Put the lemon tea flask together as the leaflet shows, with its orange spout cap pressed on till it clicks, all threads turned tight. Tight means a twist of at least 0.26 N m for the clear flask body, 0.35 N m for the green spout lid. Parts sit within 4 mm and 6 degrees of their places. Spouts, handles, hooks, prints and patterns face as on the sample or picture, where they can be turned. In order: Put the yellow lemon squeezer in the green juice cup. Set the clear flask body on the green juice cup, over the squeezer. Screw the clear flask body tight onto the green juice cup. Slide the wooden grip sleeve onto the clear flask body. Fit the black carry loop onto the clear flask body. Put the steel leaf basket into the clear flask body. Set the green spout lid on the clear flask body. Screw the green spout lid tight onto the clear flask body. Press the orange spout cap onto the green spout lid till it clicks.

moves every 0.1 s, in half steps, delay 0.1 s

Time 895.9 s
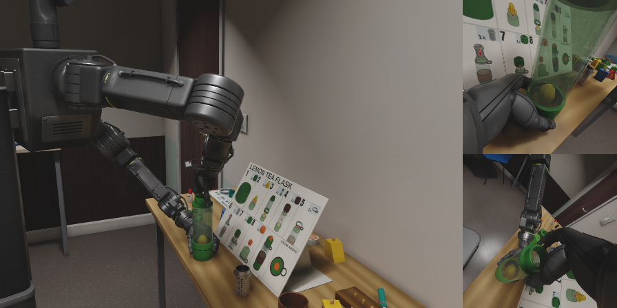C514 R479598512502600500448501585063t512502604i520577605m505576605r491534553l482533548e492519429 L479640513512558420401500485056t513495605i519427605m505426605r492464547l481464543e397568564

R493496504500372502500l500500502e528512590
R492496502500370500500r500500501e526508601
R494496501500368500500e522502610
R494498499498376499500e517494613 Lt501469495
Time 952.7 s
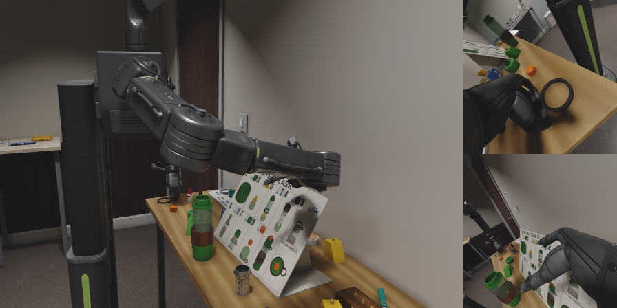C514 R530571481429549551558498581078t513493604i519581607m505586605r492534555l482533550e482532412 L437643629500600500470500595013t515479591i515445592m506463553r492466548l482465543e423526655

L498418500500510500500t499496499i500506498r500499499
L498394500500514500500m500500501r500499500l500500501
L498376499500520500500t500495498i501506497m500500501
L498366499500522500500t500494497i501507496r500499500
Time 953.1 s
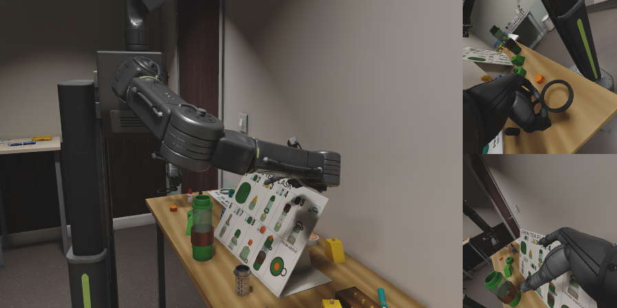C514 R529571481429549551558498582078t513493604i519581607m505586605r492534555l482533550e482532412 L437628629500600500475500597012t514479591i514445592m506462553r491465547l482465543e413511655

L498362499498522500500t501493497i502508496m500500499
L498360500498522500500t501492497i502509496l500500499
L498358500498524500500t501491496
L498360500500524500500e454402451
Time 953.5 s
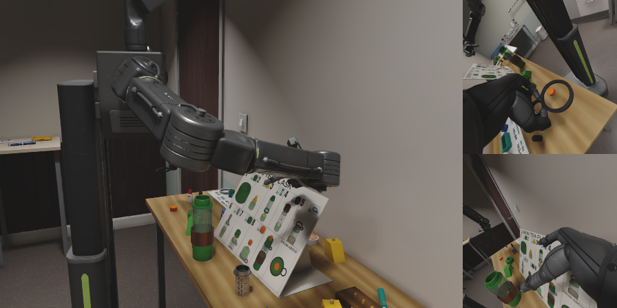C514 R529571481429549551558498582078t513493604i519581607m505586605r492534555l482533550e482532412 L437604629501600500488500599012t514479591i515445592m506462553r492464547l481465543e404492649

L500360498498524500500e452408446
L506364490498524500500i501510495e460420446
L519370475498526500500e472434451
L540394453498528500500
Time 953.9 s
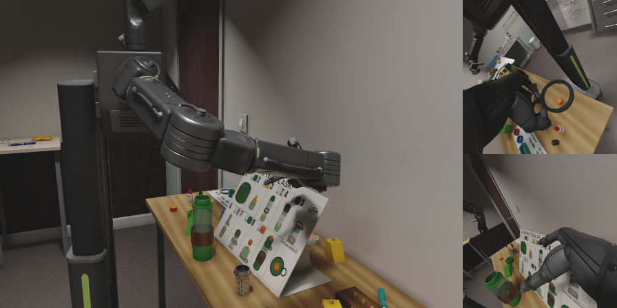C514 R529571481429549551558498582078t513493604i519581607m505586605r492534555l482533550e482532412 L438580629501600500503500600012t514478591i515445592m506462553r492464547l481465543e397477640

L565428429498528500500
L582460411498526500500
L591484400498524500500
L595494397498522499500
